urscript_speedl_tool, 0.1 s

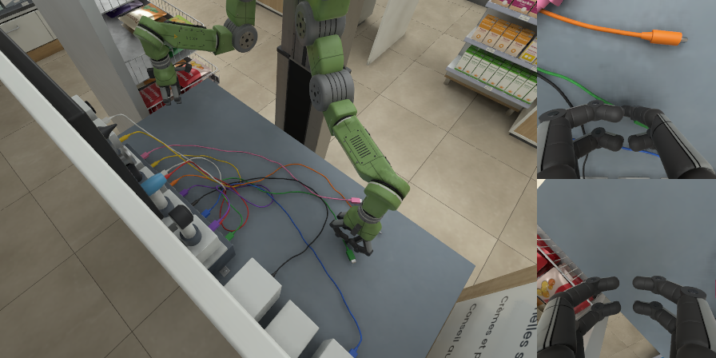R -341 750 800, 0 100 0, 21 0 -98, 15, tips 19 -16 130, 18 16 130, -18 16 131, -18 -16 131. L 237 806 280, -11 99 -12, 73 0 -68, 0, tips 0 -2 146, 18 -11 108, -18 -11 108, -18 11 108. Base. Camera 821, 0 85 52, 100 -1 0

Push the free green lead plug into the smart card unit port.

speedl(in_tool([-0.001, 0.005, 0.001, 0.00, 0.00, 0.00]), a=5) # right
rq_move(224) # right
set_thumb([0.000, 0.000, 0.000]) # right
set_index([0.000, 0.000, 0.000]) # right
set_middle([0.000, 0.000, 0.000]) # right
set_ring([0.000, 0.000, 0.000]) # right
speedl(in_tool([0.015, -0.003, -0.063, 0.00, 0.00, 0.00]), a=5) # left
rq_move(255) # left
set_thumb([0.000, 0.019, 0.003]) # left
set_index([0.000, 0.000, 0.000]) # left
set_middle([0.000, 0.000, 0.000]) # left
set_ring([0.000, 0.000, 0.000]) # left
set_base([0.000, 0.000, 0.00])
